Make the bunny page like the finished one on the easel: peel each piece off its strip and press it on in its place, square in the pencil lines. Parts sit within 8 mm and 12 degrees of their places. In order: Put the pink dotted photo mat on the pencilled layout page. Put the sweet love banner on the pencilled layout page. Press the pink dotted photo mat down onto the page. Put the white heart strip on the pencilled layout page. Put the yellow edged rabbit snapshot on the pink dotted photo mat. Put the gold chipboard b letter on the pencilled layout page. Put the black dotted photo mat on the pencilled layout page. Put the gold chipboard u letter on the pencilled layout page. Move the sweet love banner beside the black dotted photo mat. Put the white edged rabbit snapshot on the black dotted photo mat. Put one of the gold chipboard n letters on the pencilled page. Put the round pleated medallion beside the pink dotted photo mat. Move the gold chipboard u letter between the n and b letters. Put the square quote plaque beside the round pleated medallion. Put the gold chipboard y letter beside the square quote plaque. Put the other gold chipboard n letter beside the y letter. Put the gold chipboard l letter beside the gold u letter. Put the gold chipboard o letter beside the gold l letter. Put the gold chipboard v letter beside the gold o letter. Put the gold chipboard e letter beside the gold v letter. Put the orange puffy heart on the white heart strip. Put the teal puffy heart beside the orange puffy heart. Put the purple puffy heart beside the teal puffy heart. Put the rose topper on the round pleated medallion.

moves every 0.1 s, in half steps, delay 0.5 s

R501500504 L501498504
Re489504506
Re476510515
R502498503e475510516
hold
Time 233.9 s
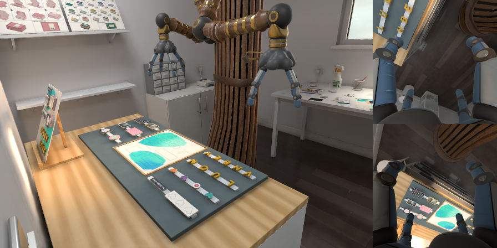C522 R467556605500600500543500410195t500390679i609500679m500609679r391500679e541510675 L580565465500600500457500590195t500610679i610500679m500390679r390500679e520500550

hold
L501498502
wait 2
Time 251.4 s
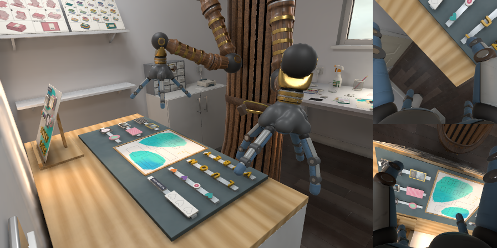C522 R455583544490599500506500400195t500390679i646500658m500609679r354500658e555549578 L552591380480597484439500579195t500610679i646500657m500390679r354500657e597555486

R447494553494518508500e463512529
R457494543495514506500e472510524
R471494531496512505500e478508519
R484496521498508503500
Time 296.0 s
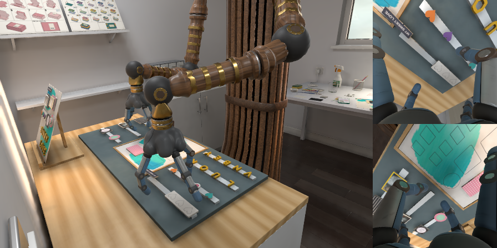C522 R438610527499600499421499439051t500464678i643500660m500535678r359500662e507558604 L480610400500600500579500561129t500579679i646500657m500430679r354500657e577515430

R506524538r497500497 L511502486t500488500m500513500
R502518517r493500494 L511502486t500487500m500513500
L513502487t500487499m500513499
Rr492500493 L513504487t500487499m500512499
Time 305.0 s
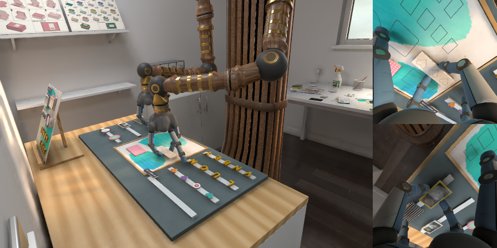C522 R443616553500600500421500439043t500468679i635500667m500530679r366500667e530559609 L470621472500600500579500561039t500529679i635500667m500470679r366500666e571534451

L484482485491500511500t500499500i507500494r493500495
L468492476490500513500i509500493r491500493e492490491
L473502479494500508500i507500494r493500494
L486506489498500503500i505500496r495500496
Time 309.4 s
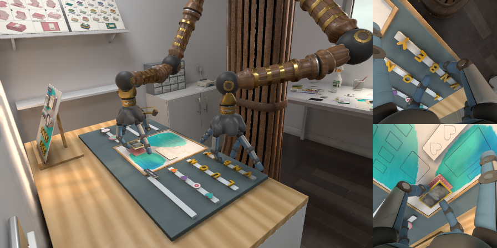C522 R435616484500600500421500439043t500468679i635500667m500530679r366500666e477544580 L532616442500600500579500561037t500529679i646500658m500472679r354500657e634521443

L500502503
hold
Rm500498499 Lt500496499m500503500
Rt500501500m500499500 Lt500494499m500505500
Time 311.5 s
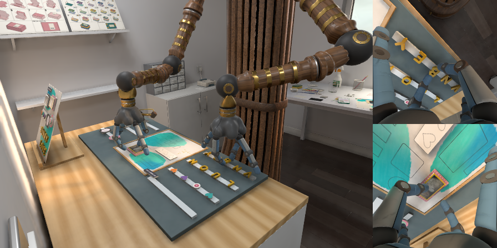C522 R429617479492600494421490439050t500465679i644500659m500535679r357500660e476544579 L532617442500600500579500561026t500523679i634500667m500477679r365500667e634522443

hold
hold
hold
R501490506t500499501 L495484506
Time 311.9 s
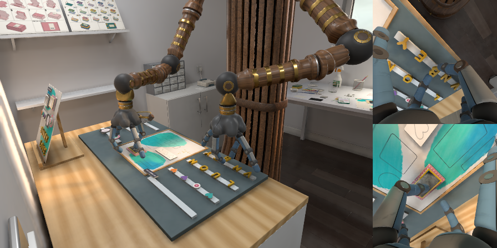C522 R428618479492600494421490440049t500466678i644500660m500535679r357500660e475543579 L532616442500600500579500561026t500523679i634500666m500477679r366500667e634522443

R501474516t500496501m500502500 L487470513
R500464543500500500500t500492500m500508499 L476472525
R498466574502500497500m500507500e510518546 L466482534
R494476596505500494500 L461490541
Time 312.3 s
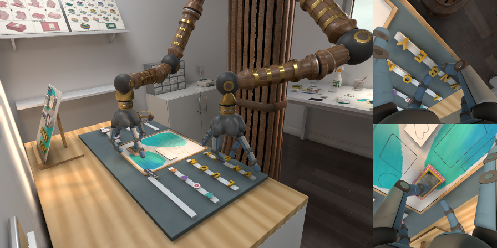C522 R428618479492600494421490439049t500466678i644500660m500535679r357500660e475543578 L532616442500600500579500561026t500523679i634500666m500477679r366500667e634522443

R494488606505500494500 L460494540
R496496610505500494500m500501500 L459496537
R496500610506500495500 L459498537499502502500
R494500609506500495500 L461498538
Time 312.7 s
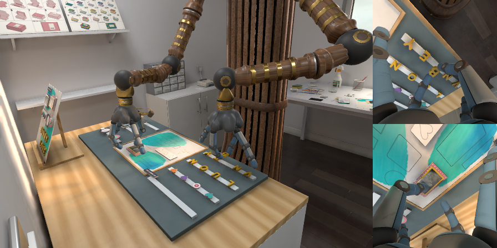C522 R428612487493600494421491439062t500459679i644500660m500540679r357500660e478546585 L527611446500600500579500561026t500523679i634500666m500477679r366500667e630523442

R496500610506500495500 L461498538
R496500610505500496500 L459498537
R496502610 L458500538
R496502610 L460498540
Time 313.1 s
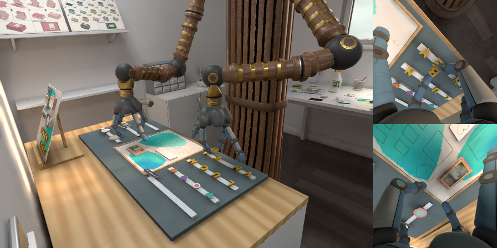C522 R427610507497600496421495439065t500457679i644500660m500542679r357500660e487552598 L519611454500600500579500561026t500523679i634500666m500477679r366500667e621527443

R496500610 L460498540e450514507
R496500610 L461500538
R496500610 L460500535
R496504610 L461498538
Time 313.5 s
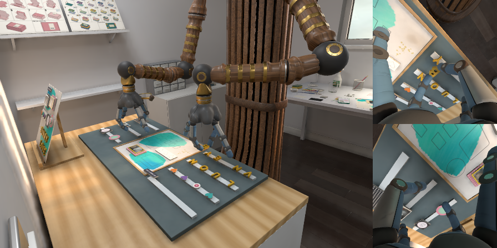C522 R426610530499600499421499439065t500457679i644500660m500542679r357500660e501557605 L510611461500600500580500560026t500523679i634500666m500477679r366500667e612531445

R496508608 L459498537
R497514593 L461500538
R497520576 L461502538
R499522547 L459504537
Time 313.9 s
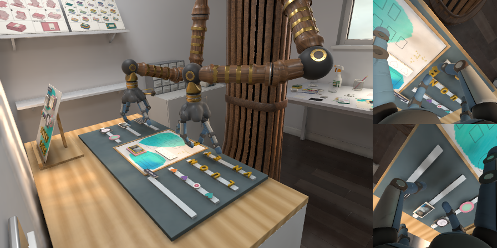C522 R425610553499600499421499439065t500457679i644500660m500542679r357500660e514559608 L501611469500600500580500560026t500523679i634500666m500477679r366500667e602534447

R500518520 L461508538e451506515
R501510506 L463512535
L466516532
L477518523
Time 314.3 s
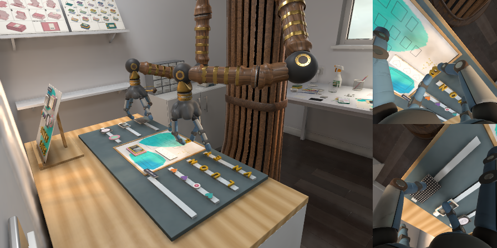C522 R424613576500600499421499439065t500457679i644500660m500542679r357500660e522559609 L491611478500600500580500560026t500523679i634500666m500477679r366500667e592537451

L491516511
L500508503
L502502501
L500500500500500500500
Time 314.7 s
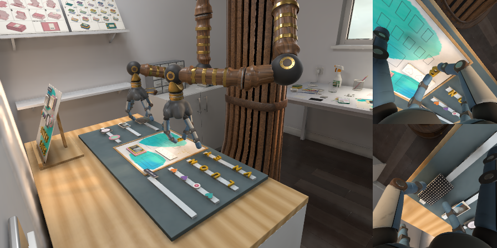C522 R423616579500600500421500439065t500457679i644500660m500542679r357500660e522559609 L484613485500600500580500560026t500523679i634500666m500477679r366500667e582539455

hold
L503498500
hold
hold
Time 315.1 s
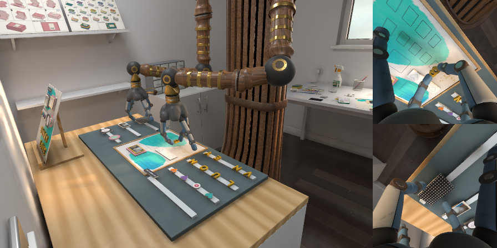C522 R423616579500600500421500439065t500457679i644500660m500542679r357500660e523559609 L481616487500600500580500560026t500523679i634500666m500477679r366500667e581540456

R504498501
L503500500
R503498500
L503498500
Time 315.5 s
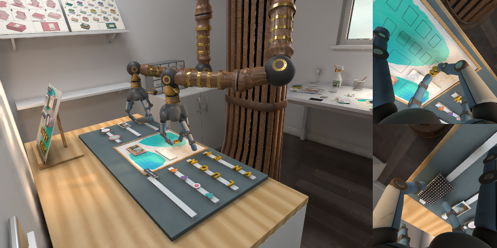C522 R423616579500600500421500439065t500457679i644500660m500542679r357500660e523559609 L481616487500600500580500560026t500523679i634500666m500477679r366500667e581540456

hold
hold
R503510500 L503510502
R501522498 L503522502
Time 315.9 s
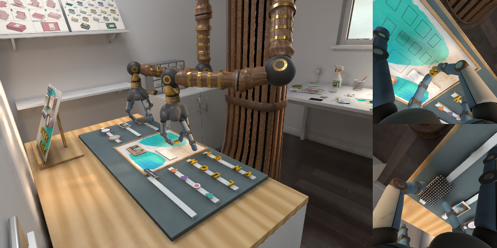C522 R424616579500600500421500439065t500457679i644500660m500542679r357500660e523559609 L481616487500600500580500560026t500523679i634500666m500477679r366500667e581540456

R501524498 L503524502
R502520501 L503518502
R502510501500500500500 L502510501
L502502501
hold
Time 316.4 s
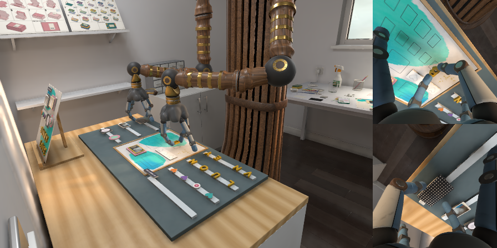C522 R424619578500600500421500439065t500457679i644500660m500542679r357500660e523559609 L482619487500600500580500560026t500523679i634500666m500477679r366500667e581540457

Rt500503500i502500498m500497500r497500497 Lt500498499m500504499
Rt500505500m500495500 Lt500499500m500501500
Rt500505500m500495500 Lt500501500m500499500
Rt500505500m500495500r497500497 Lt500501500m500498500
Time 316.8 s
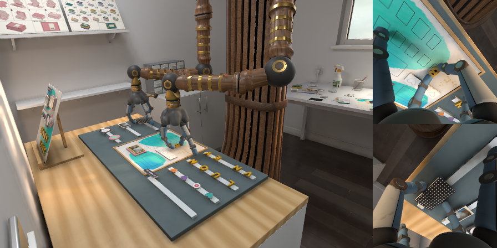C522 R423621578500600500421500439065t500457679i644500660m500542679r357500660e523559609 L482621487500600500580500560026t500523679i634500666m500477679r366500667e581541458

Rt500501500m500499500 Lt500502500m500498500
Rt500503498i501500499m500497498r499500499 Lt500503500m500497500
R502500501i499500500r501500500
Rt500504499i498500501m500495499r501500501 Lt500503500m500497500
R502498501i499500500 L502496501
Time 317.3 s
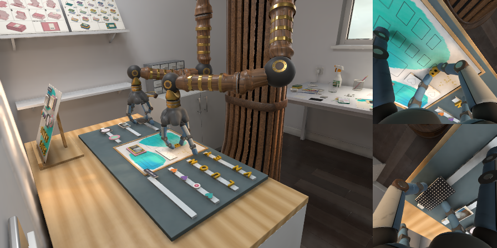C522 R424621578500600500421500439056t500461679i643500660m500538679r357500661e523559609 L482621487500600500580500560028t500524679i634500666m500476679r366500667e581541458

R502492501r499500499 L502484501498500503500
R502488501i504500497 L500474500495500506500i504500497m500501500r496500497
R502482501 L487480487493500512500t500499500i508500495m500501500r493500494e504492488
R502480501i504500497m500495498r502500501 L473492477490500513500i508500494r491500493
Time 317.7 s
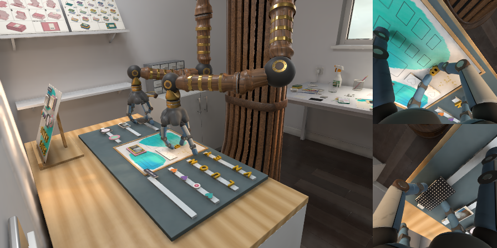C522 R424621578500600500421500439055t500462678i640500663m500537678r361500664e523559609 L482621487500600500580500560032t500526679i634500666m500474679r366500667e581541458

R502480501r503500502 L477502480494500508500i506500495r493500494
R502484501r504500503 L487506490i503500497r495500496
L497510498
L502510501i505500496
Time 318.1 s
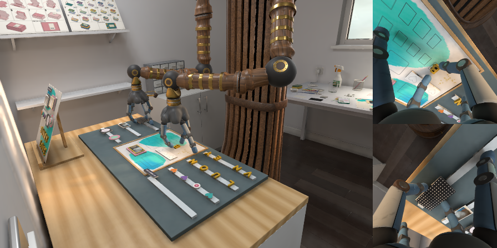C522 R424619578500600500421500439054t500463679i637500665m500537679r361500663e523559609 L480618486495600496580506560035t500527679i638500664m500473679r363500664e582540456

R502498501 L503508500i505500496
Lt500502501i505500496
hold
Lt500504502
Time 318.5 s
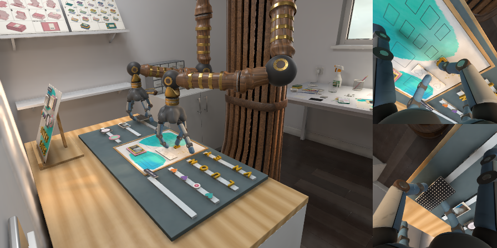C522 R424616578500600500421500439054t500463679i639500664m500537679r364500666e523559609 L476619483492599494579510560033t500527679i640500663m500473679r355500659e581540456

hold
Lt500504502
R502490497 L501496498t500504502
R504478491 L502480497t500505503
